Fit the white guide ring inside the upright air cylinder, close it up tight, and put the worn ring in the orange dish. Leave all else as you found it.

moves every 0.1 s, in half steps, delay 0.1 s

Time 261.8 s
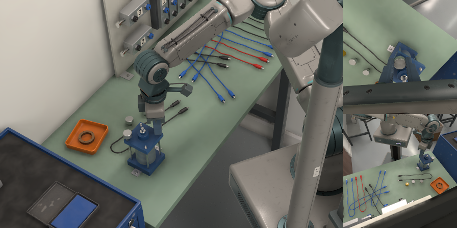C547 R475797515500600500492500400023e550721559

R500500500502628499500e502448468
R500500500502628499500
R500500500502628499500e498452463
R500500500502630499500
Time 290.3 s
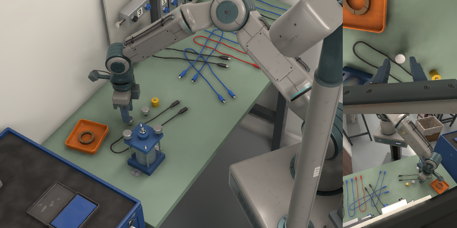C547 R450822550500600500513500599039e526721543

R502520499
hold
R500500500
hold
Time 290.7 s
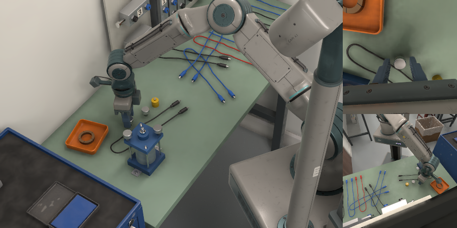C547 R451826550500600500513500599039e526722544

hold
hold
R500498500500500500460
hold
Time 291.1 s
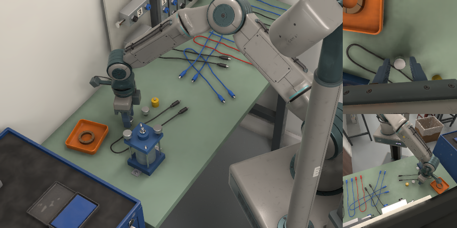C547 R451826551500600500513500599034e526722544

hold
hold
R502496499500496500500
R501478497500476500500
R502458495501450502500
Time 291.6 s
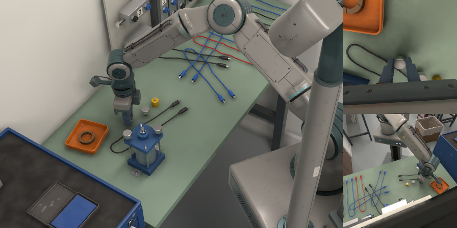C547 R451825550500600500511500599023e526722544

R506446488501420502500e528484513
R510444484500400500500
R512446479499390498500
R510450475500386500500
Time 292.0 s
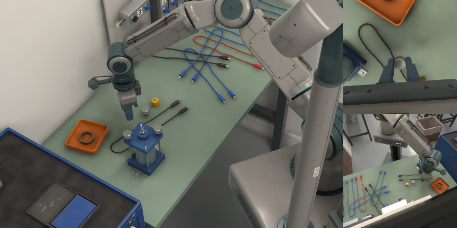C547 R452815548500600500455500589023e532718546

R511454472498386501500
R512456474498386501500e526496517
R514456473500386500500e526500518
R515458471500386500500e523500516
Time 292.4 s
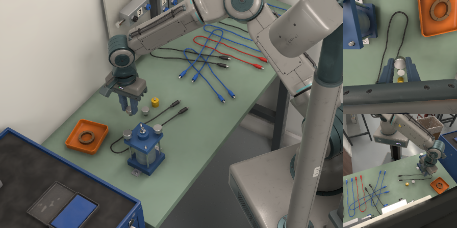C547 R454805543500600500404500529023e537717549

R514460469500386500500e522500514
R514460469500388500500e519502513
R515460466500388500500
R517460465498386501500
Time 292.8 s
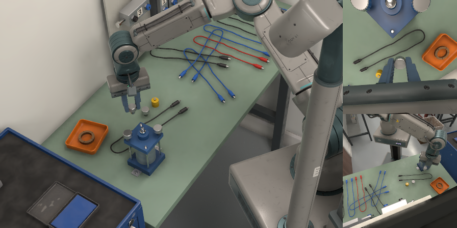C547 R457797536500600501412500453023e541717552

R518462463498386501500
R518468463500388500500e511510515
R518478458500392500500e505516515
R519492460499402498500e502520514
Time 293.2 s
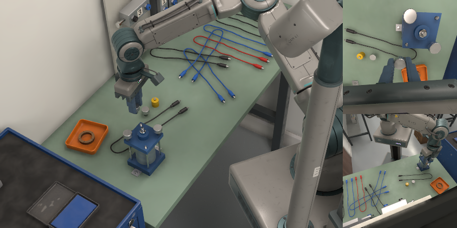C547 R461790529499600500472500404023e544718555

R514514473500426500500
R507530486500450500500
R500526496500474500500
hold
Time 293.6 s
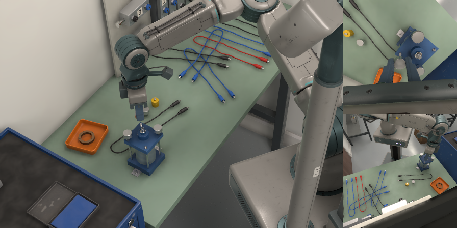C547 R463793524500600500519500402023e544722557

hold
hold
R501506502
R503510501
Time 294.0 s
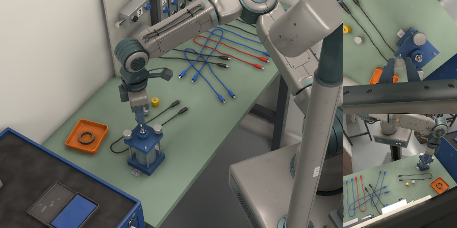C547 R463794524500600500521500402023e543722557

R503514501
R503512501500508500500
R502508499500550500500
R500502500500596500500e499474485
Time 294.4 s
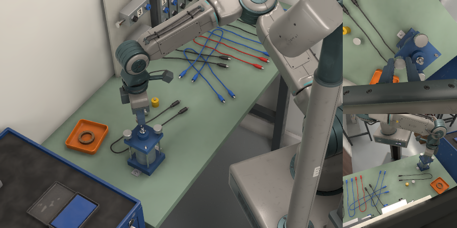C547 R463796524500600500516500401023e543722556

R500502500500622500500
R498502501500628500500
R498502501500628500500e498462472
R499502503500628500500
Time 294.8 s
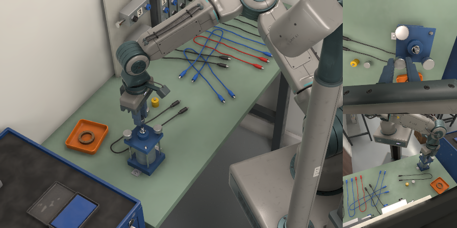C547 R463796524500600500447500415023e543716553

R499502503500628500500
R499502503501630497500
R499502503501630497500e494464463
R501502502501628497500
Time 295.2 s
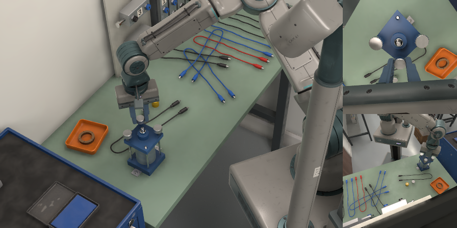C547 R463796524500600500400500500023e542706544

R501502502501628497500
R501502502501628497500
R503502501501628497500e489470459
R503502501501628497500
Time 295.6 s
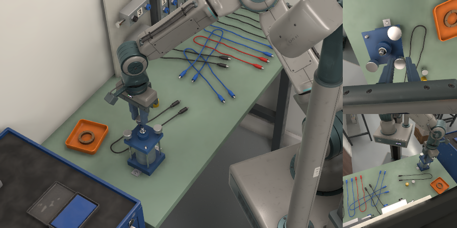C547 R463796524499600500437500578023e541699535

R503504501499630498500
R503504501499630498500
R504504500499628498500
R504504500499628498500e489484463
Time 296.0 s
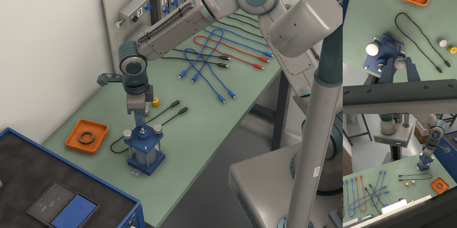C547 R463796524499600500522500597023e539694526

R504504498499628498500
R504504498499628498500
R504504498499628498500
R504504498499628498500
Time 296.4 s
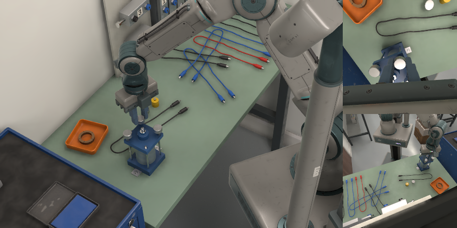C547 R463796524499600501590500544023e537691518

R501504497499628498500
R501504497499628498500e488494470
R501504497499628498500
R499504498497620499500
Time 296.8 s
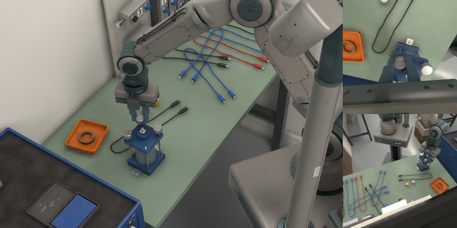C547 R463797524500600501590501457023e535689511

R499504498497580499500
hold
R499504498500506500500
hold
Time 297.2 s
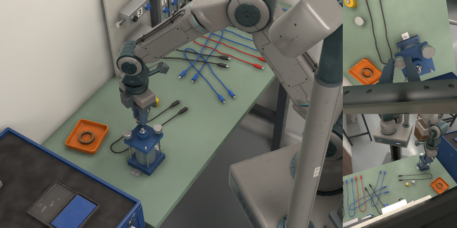C547 R463797524500600500561500421023e534688508

hold
hold
R500500500500500500500
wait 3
R499502498500448500511
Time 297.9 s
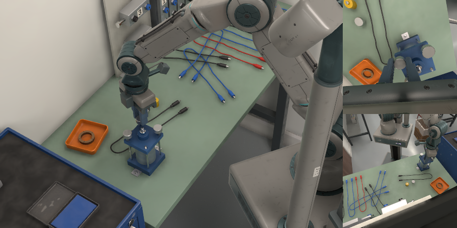C547 R463797524500600500560500420023e534688508

R499504498500398500500
R499504498497372499500
R500502500497372499500
R500500500500372500500
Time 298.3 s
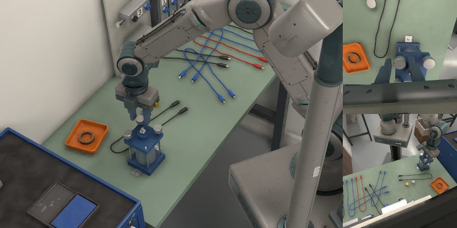C547 R463797524500600500597500475034e535690514

R500498500501372502500e513510542
R500498500498370501500
R501500502498372501500
R501500502500372500500
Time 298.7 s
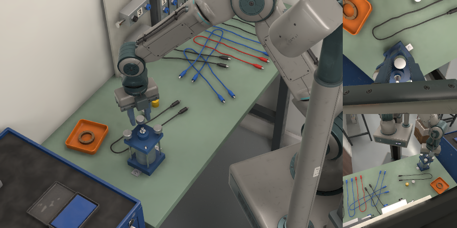C547 R463797524500600500580500560034e538692522

R502500499500372500500
R500500500500372500500
R500500500498372501500e513526545
R500500500498372501500
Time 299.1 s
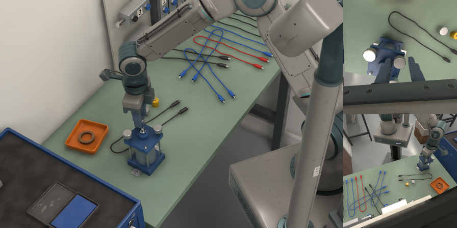C547 R463797524500600500503500600034e540696530

R501500502500372500500
R500500500500372500500e508530545
R499500498500372500500
R500500500498372501500
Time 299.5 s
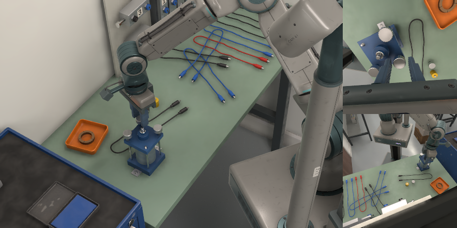C547 R463797524500600500424500564034e541702539

R500500500499372503500e509538542
R500498500499372503500
R501500502500372500500
R500500500500372500500e504542536
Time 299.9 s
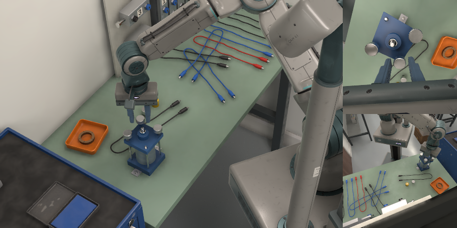C547 R463797524500600500400500492034e543708546

R502500499500372500500
R502500499500372500500
R500500500500372500500e501542530
R500500500498372501500
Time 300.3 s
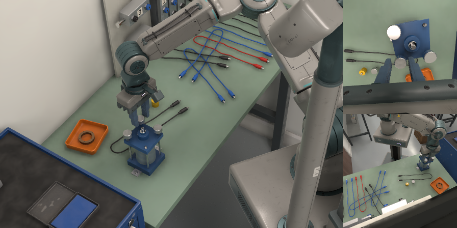C547 R463797524500600500454500411034e543718554

R501500502498380501500
R500500500500422500500
R499500498500468500500
hold
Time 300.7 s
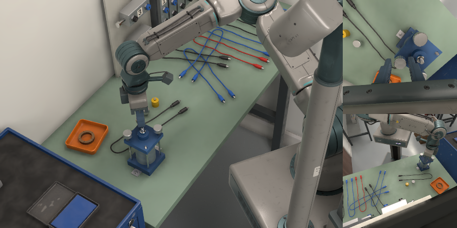C547 R463797524500600500520500402034e543723557

hold
hold
R500500500500550500466e502490495
R500500500500600500500
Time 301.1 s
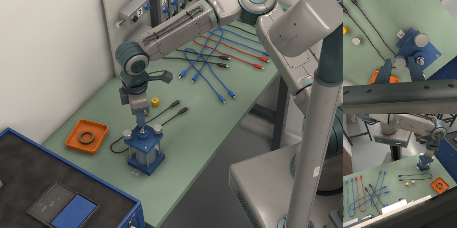C547 R463797524500600500519500402034e543723557

R501500502502626499500
R501500502502628499500e501458473
R501500502502628499500
R500500500500630500500
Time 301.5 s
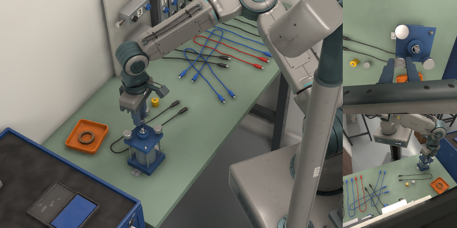C547 R463797524500600500438500422023e543714551

R500500500502630499500e497458466
R500500500502628499500
R500500500499628498500
R500500500499628498500
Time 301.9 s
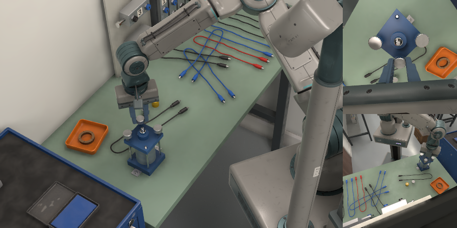C547 R463797524500600500400500500023e542706544

R500500500502628499500e493466461
R500500500501628497500
R500500500499628498500
R500500500500628500500
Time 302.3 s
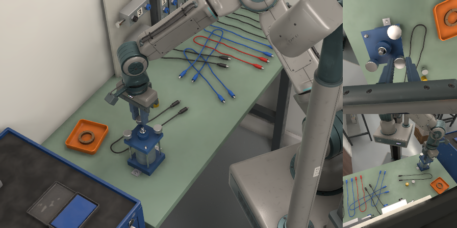C547 R463797524500600500438500578023e541699536

R500500500500628500500
R500500500499628498500
R500500500499628498500e489482463
R500500500499628498500
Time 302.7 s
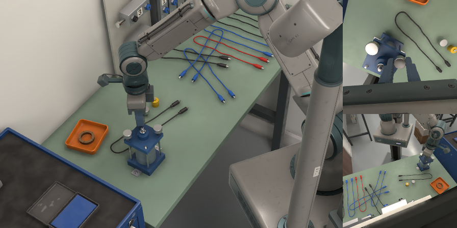C547 R463797524500600500522500597023e539694527

R501502502500628500500
R501502502502628499500
R501502502502628499500
R501502502502628499500e490490465
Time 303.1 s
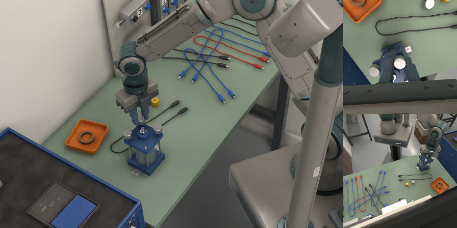C547 R463797524500600500590500544023e537691518

R501502502501628497500
R501502502499628498500
R501502502501628497500
R501502502501620497500
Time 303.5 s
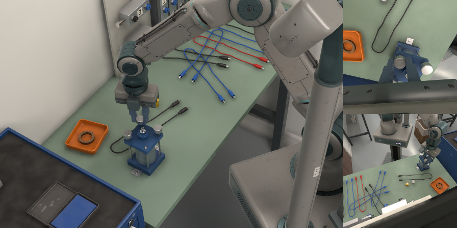C547 R463797524499600500590501457023e535689511

R501502502501580497500
hold
R500502500500506500500
hold
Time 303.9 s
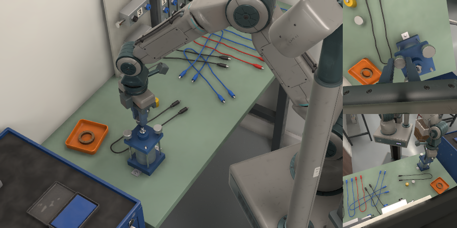C547 R463797524500600500561500421023e534688508

hold
R501502502500448500511
R501502502500398500500
R501502502498372501500e513508542
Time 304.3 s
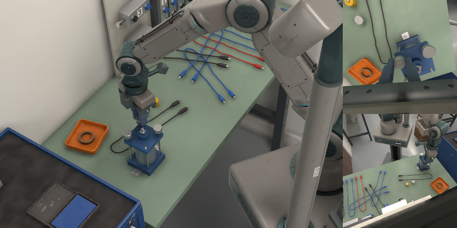C547 R463797524500600500576500435034e534689510

R502500499498372501500
R500498500500372500500
R499498498500370500500
R499500498500370500500e512514543
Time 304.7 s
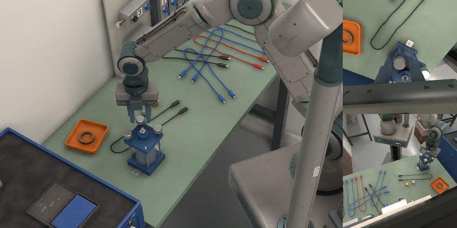C547 R463797524500600500598500519034e536691518

R501500502498372501500
R501500502498372501500
R500500500498372501500
R499500498500372500500
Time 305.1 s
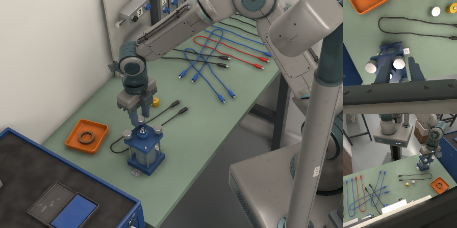C547 R463797524500600500546500589034e539694527

R500500500500372500500e512524543
R500500500500372500500
R501500502498372501500
R500500500498372501500e511530546
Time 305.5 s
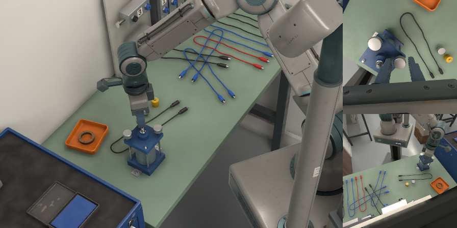C547 R463797524500600500469500595034e540698533

R502500499500372500500
R500500500501372502500
R500500500499372503500e509538542
R500500500498372501500
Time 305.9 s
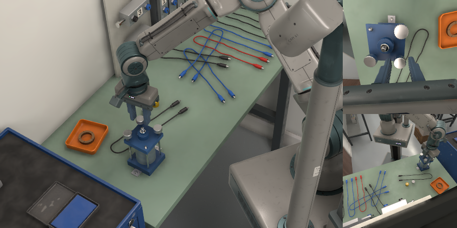C547 R463797524500600500403500525034e542706544

R501500502500374500500
R499500498500372500500e504542536
R502500499500372500500
R500500500500372500500
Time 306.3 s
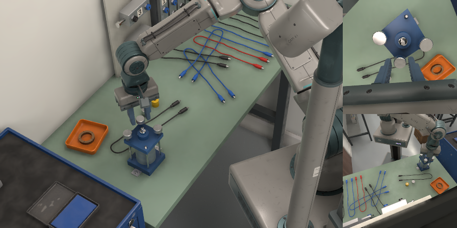C547 R463797524500600500420500440034e543715551

R500500500501372502500e503542530
R500500500498372501500
R501500502498380501500
R500500500500422500500
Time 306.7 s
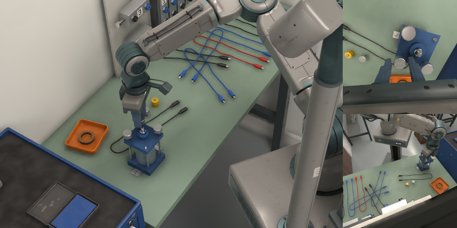C547 R463797524500600500486500401034e543721556

R501500497500468500500
R500500500500494500500
hold
hold
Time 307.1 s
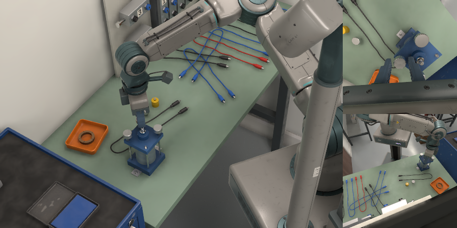C547 R463797524500600500521500402034e543724557

R502500499500550500466e499490494
R502500499500600500500
R500500500502626499500e500460476
R500500500502628499500
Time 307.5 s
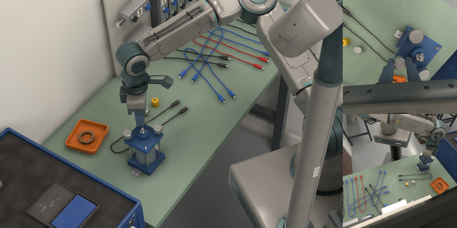C547 R463797524500600500478499403023e543719554

R501500502502630499500e498458472
R501500502502630499500
R501500502501628497500
R501500502501628497500
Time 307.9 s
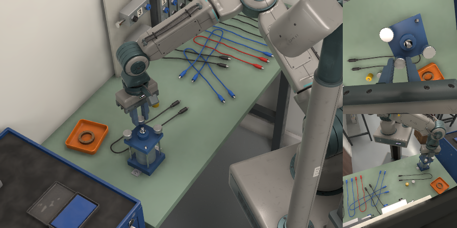C547 R463797524499600500410499457023e543710548

R501500502501628497500e495462462
R501500502501628497500
R501500502501628497500
R501500502501630497500e489468459
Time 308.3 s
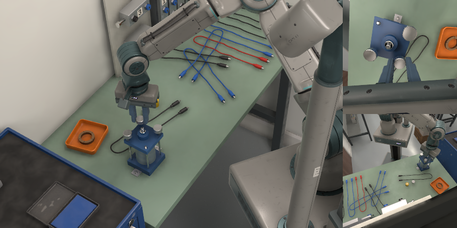C547 R463797524499600500410499543023e542703540

R500500500501630497500
R500500500499628498500
R500500500499628498500
R501500502499628498500
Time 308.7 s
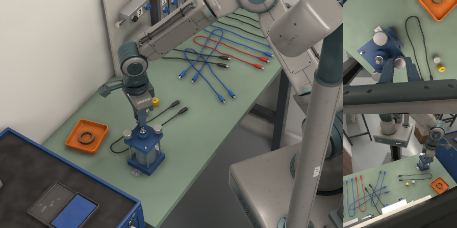C547 R463797524499600500478500598023e540696531

R501500502499628498500e488480461
R501500502499628498500
R501500502499628498500
R500500500502628499500
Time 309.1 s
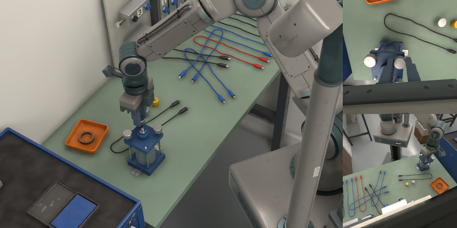C547 R463797524500600500562500578023e538692523

R500500500502628499500e489488463
R500502500501628497500
R501502502501628497500
R501502502501628497500
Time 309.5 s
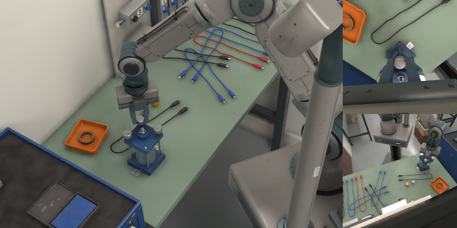C547 R463797524499600500600501500023e536690515

R501502502501628497500
R500502500501620497500
R500502500499578498500
R500500500500532500500
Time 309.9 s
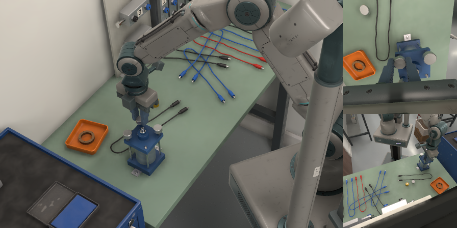C547 R463797524500600500566500425023e533689508

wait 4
R500502500
hold
hold
R500502500500450500511e505506520
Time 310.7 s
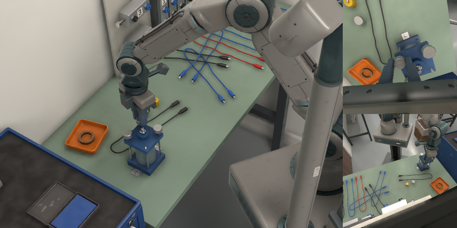C547 R463797524500600500561500421023e533688508

R500502500500400500500
R500502500500374500500
R500500500500372500500
R500500500500372500500
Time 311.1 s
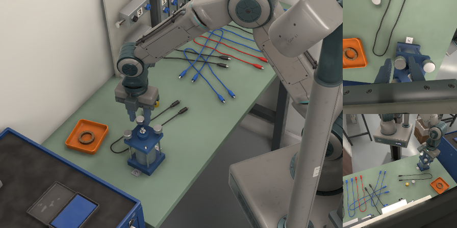C547 R463798524500600500599500486034e535690514

R501500502498372501500e513512545
R502500499498372501500
R500500500500372500500
R500500500500372500500
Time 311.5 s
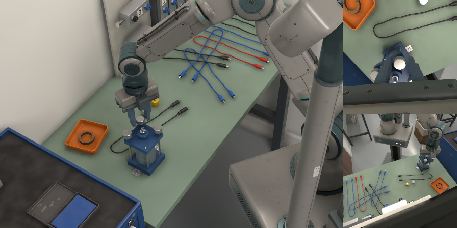C547 R463798524500600500573500569034e538692523

R500500500500372500500e511522546
R501500502500372500500
R500500500500372500500
R499500498500372500500
